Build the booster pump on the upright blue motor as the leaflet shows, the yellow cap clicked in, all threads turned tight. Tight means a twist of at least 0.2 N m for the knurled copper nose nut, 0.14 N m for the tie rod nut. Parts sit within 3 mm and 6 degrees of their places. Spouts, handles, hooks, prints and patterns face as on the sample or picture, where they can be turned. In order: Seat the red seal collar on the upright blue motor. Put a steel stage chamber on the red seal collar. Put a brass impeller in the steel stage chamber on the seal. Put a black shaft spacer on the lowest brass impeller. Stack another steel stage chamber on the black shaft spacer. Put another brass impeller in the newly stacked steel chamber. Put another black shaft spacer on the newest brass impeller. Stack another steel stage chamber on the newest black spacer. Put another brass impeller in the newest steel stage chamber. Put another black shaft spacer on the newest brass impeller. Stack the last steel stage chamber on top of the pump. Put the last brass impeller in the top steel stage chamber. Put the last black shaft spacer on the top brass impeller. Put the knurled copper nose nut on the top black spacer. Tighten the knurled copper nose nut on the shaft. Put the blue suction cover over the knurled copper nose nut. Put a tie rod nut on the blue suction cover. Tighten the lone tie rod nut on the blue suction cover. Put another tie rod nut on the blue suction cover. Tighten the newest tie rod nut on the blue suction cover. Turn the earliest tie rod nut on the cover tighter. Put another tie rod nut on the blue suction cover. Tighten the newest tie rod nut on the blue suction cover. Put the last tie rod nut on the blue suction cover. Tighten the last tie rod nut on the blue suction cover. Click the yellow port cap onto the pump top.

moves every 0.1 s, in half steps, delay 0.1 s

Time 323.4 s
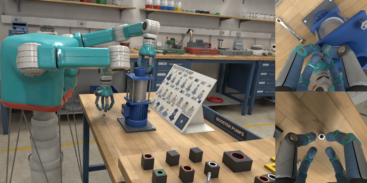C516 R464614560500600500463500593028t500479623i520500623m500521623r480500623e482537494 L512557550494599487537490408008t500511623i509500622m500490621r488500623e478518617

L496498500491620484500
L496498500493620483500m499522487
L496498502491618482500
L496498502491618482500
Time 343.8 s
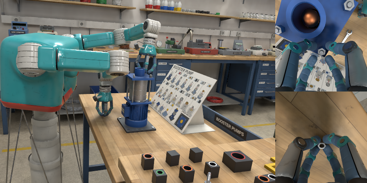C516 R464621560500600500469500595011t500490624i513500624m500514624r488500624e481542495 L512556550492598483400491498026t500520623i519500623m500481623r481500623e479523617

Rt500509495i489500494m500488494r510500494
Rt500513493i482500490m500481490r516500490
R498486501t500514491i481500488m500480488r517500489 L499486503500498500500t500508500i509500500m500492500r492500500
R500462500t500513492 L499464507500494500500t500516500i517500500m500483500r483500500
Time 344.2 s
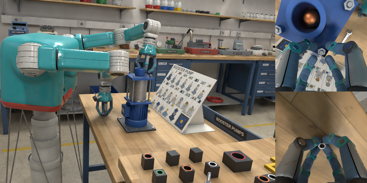C516 R463621560500600500469500595009t500491624i512500623m500513623r490500623e481542495 L513556550492598483400491498026t500520623i519500623m500481623r481500623e479523617

R501432497500498500500i482500489 L502450521503482501500t500516500i517500500
R501406497500496500500t500512493 L506454545507460506500
R505392496500492500500e500434485 L507464564507444508500
R506390493500488500500e497432482 L510472572509438507500i502500500
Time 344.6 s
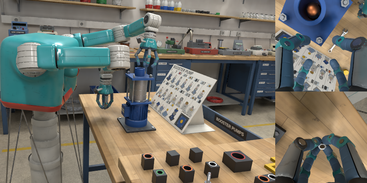C516 R464605560500600500467500594008t500492623i511500623m500513623r490500622e482530492 L514547557492598484403489477058t500536623i536500623m500465623r465500623e477518622

R509388490500484500500 L511478573509438507500
R514390486500478500500 L510484572509438507500
R517394482500472500500 L510492572509436507500
R521394478500468500500 L510494572507436506500
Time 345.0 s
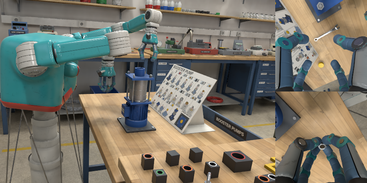C516 R466585557500600500456500590008t500492623i511500623m500513623r490500622e481521487 L516544571494599487422487439060t500537623i537500623m500464623r464500623e475515629

R524396475500462500500 L507496571507438506500
R529398471500454500500e492462464 L508500572509438505500
R535404464500446500500e491464463 L510506572508436503500
R539410458500438500500 L510512572508436503500
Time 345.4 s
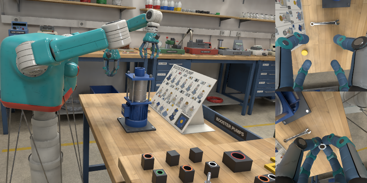C516 R472562552500600501432500573008t500492623i511500623m500513623r490500622e480512480 L518544587495599490459489409060t500537623i537500623m500464623r464500623e471514639

R541424457500434500500 L510516572508438503500
R543436457499432498500i482501489r516501490 L510522572507436501500
R545448456499432498500t500511494i482501490r516501490e495490467 L510528572507436501500
R542458455500432500500i482501490r516501490e490480465 L508536572505436502500
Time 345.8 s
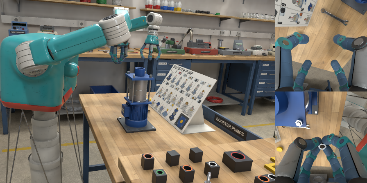C516 R481545542500600501406500533008t500492623i511500623m500513623r490500622e479508472 L521548603497600493507494400060t500537623i537500623m500464623r464500623e467515648

R542468455500432500500i482502490m501480488r516502490e486472465 L510546572505438502500
R542476455499432498500i482502489m501480488r516502490e491486467 L509558570506438500500
R543484457499432498500t500512493i482502489m501480488r516502490e492490469 L508570568506440500500
R541494457500434500500i482502489m501480488r516502490e496502469 L507580560504446500500
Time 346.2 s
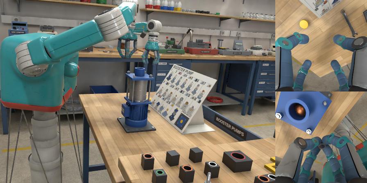C516 R492538531500600500403500477008t500492623i512500623m500513623r490500622e476504462 L524561620498600497557498418060t500537623i537500623m500464623r464500623e462521657

R536504461500442500500i482502489m501480488r516502490e502512473 L506586552504454498500e486528525
R526516470500456500500i482502489m501480488r516502490e506522478 L502592542504464498500
R516514481499470498500i482502489m501480488r516502490e505518485 L501594534502470499500
R506508493i482502489m501480488r516502490e502508495 L502596525502476499500
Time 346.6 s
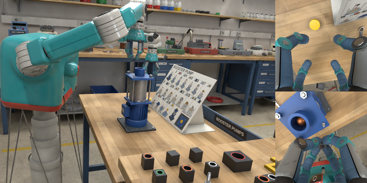C516 R499540524500600500417500444008t500492623i512500623m500513623r490500622e477506458 L525578630499600499579500438060t500537623i537500623m500464623r464500623e460526661

Ri482502489m501480488r516502490 L501598519501484497500
R498496501500500500500i482502489m501480488r516502490 L498596512501490497500
Ri482502489m501480488r516502490 L497586508500494500500
Ri482502489m501480488r516502490 L499566503500496500500
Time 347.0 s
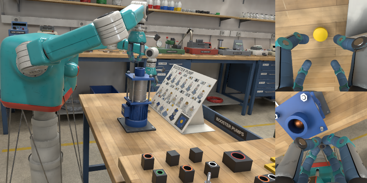C516 R500541523500600500421500439008t500492623i512500623m500513623r490500622e477507458 L526602635500600500587500450060t500537623i537500623m500464623r464500623e461538662

R496498500i482502489m501480488r516502490 L499542503
Ri482502489m501480488r516502490 L497516499
Ri482502489m501480488r516502490
Ri482502489m501480488r516502490
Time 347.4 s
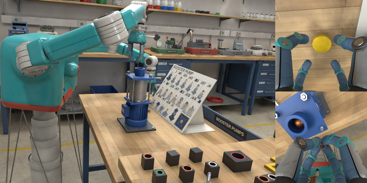C516 R499541523500600500420500439008t500492623i512500623m500513623r490500622e477507457 L526610635500600500587500452060t500537623i537500623m500464623r464500623e461541662

Ri482502489m501480487r516503490
R500504500i482503489m501480487r516503490
R500518500i482503489m501480488r516503490
R497534499i482503489m501480488r516503490
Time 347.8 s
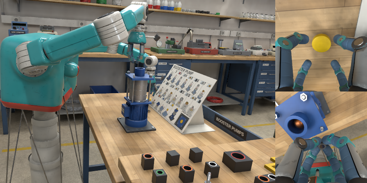C516 R500542523500600500420500439008t500492623i512500623m500513623r490500622e477507457 L526610635500600500587500451060t500537623i537500623m500464623r464500623e461540662

R497542499i482503489m501480488r516503490
R499542498i482503489m501480488r516503490
R500534500i482503489m501480488r516503490
R498522501t500511494i482503489m501480488r516503490
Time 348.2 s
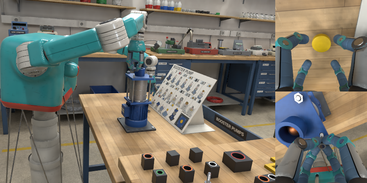C516 R500551523500600500420500439008t500492623i512500623m500513623r490500622e478512456 L526610635500600500587500451060t500537623i537500623m500464623r464500623e461540662

R498510501i482503489m501480488r516503490
Ri482503489m501480488r516503490
Ri482503489m501480488r516503490
Ri482503489m501480489r516503491
R497498499i482503489m501480489r516503491
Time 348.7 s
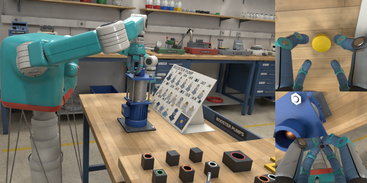C516 R500554523500600500420500439008t500491623i512500623m500513623r490500622e479514455 L526610635500600500587500451060t500537623i537500623m500464623r464500623e461540662

R496502500501500502500i482503489m501480488r516503490
R498506501i482503489m501480488r516503490
R498506501i482503489m501480488r516503490
R497506499i482503489m501480488r516503491
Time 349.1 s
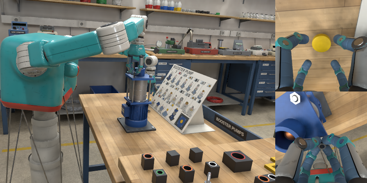C516 R500555523499600500420500439008t500491623i512500623m500513623r490500622e479515455 L526610635500600500587500451060t500537623i537500623m500464623r464500623e461540662

R497506499i482503489m501480488r516503491
R498508501i482503489m501480488r516503491
R498508501i482503489m501480488r516503490
R498496501i482503489m501480488r516503490
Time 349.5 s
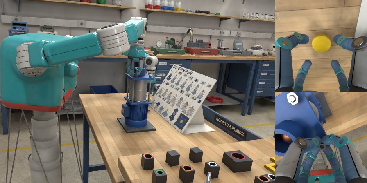C516 R500557523500600500420500440008t500492623i511500623m500513623r490500623e479516455 L526610635500600500587500451060t500537623i537500623m500464623r464500623e461540662

Ri482503489m501480488r516503490
R498498501i482503489m501480488r516503490
Ri482503489m501480488r516503490
Ri482503489m501480488r516503490
Ri482503489m501480488r516503490
Ri481503488m501479487r516503490
R500498500506532498500i480503488m501478487r517503490
